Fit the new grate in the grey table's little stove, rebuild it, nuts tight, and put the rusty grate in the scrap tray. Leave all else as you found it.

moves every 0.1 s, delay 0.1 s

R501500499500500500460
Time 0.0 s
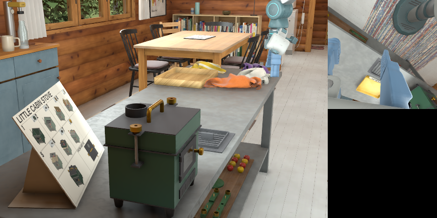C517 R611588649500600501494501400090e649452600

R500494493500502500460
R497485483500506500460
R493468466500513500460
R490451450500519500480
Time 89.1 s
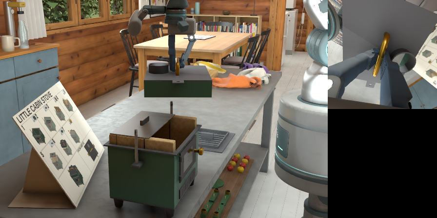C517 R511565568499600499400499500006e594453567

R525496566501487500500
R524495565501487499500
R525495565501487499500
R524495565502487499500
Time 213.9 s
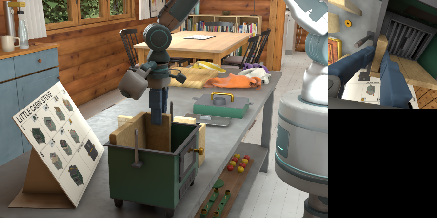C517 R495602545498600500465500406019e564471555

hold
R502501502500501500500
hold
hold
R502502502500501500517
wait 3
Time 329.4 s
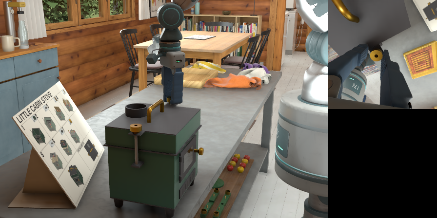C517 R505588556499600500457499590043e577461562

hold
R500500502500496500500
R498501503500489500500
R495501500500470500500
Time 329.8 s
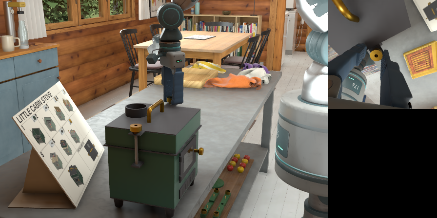C517 R505588556499600500456499590041e577461562

R494501496500452500500
R495500493500441501500
R497500492500439501500
R499500491500439501500
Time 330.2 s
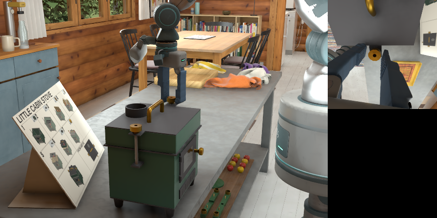C517 R503588555499600500414499551041e576462561

R501501490500440500500
R503501490500440500500
R505501491500439500500
R506500493500439500500
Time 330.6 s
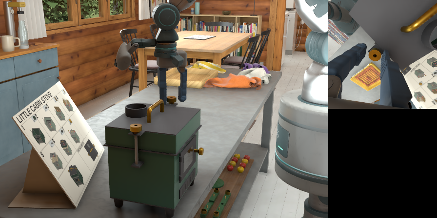C517 R502588551499600500405499469041e575463559

R508500494500439500500
R509500496500440500500
R510501497500440500500
R511501500500439500500
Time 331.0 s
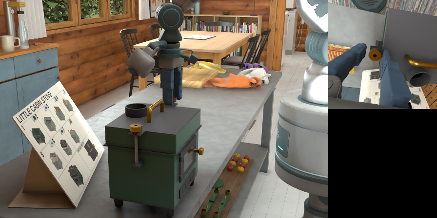C517 R505588548499600501461500408041e577462558

R511501501500439499500
R510500504500439499500
R510500505500440499500
R508500508500440500500
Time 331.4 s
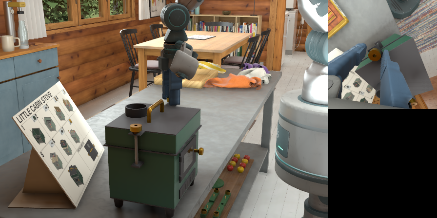C517 R509588549499600501544501410041e579460558

R507501509500440500500
R505501509500439500500
R503501509501439500500
R501500510501439500500
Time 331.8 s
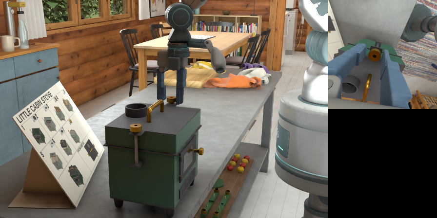C517 R511588552498600500597501474041e581459560

R499501510501439500500
R497501509501439500500
R495501508501440500500
R493500507501440500500
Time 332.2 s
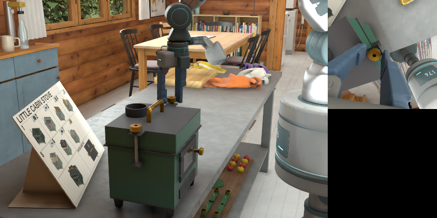C517 R510588555499600500583501556041e581459561

R493500505501443500500
R495500501501463500500
R498500497500485501460
R500501497500498501500
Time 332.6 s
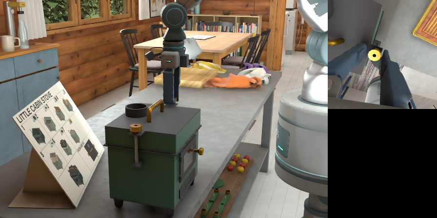C517 R508588557499600500524500597041e579460562

hold
R501501500
hold
hold
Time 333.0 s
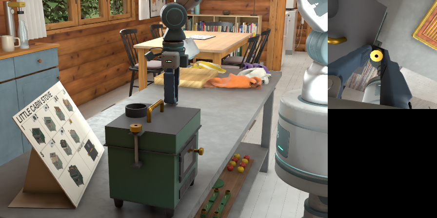C517 R507588556499600501522500598028e579460562

R502501501500504500500
R504501499500524500500
R506501498499546500500
R507501496499559500500
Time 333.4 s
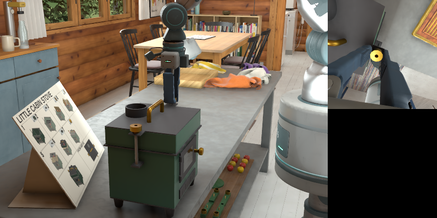C517 R508588556499600501534500594028e579460561

R506501495499561500500
R505501494499561500500
R503501494499562500500
R502501493499562500500
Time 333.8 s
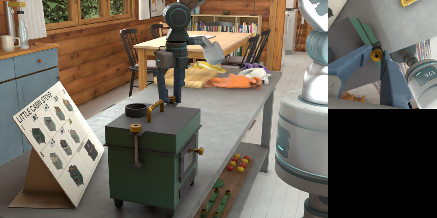C517 R510588554499600501593501538028e580459560

R500501493498562501500
R499501494498561501500
R497501495499561501500
R496500496499561501500
